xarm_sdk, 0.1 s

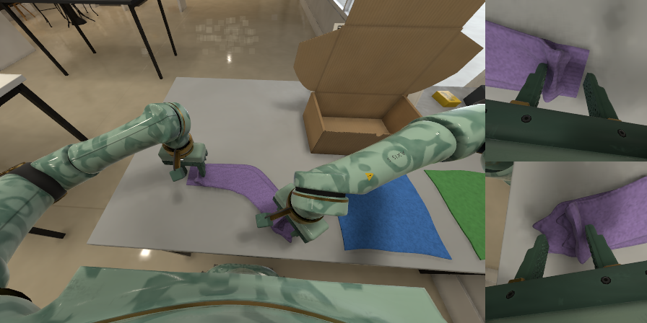R 285 -109 31, 1 0 -100, 82 57 1, 49. L 422 171 31, 0 -1 -100, 2 100 -1, 49. Base. Head 3 56. Camera 174 4 474, 56 3 -83, 5 -100 0
right.set_servo_cartesian([284.5, -109.2, 31.3, 179.3, 0.3, 124.6])
right.set_gripper_position(382)
left.set_servo_cartesian([421.8, 171.3, 31.1, -179.5, 0.1, 178.9])
left.set_gripper_position(379)
base.move(0.0, 0.0, 0.0)
head.move(3.0, 56.1)

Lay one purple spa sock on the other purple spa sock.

right.set_servo_cartesian([282.9, -109.9, 38.0, 179.3, 0.3, 124.6])
right.set_gripper_position(413)
left.set_servo_cartesian([421.1, 173.1, 38.0, -179.5, 0.1, 178.9])
left.set_gripper_position(410)
base.move(0.0, 0.1, 0.0)
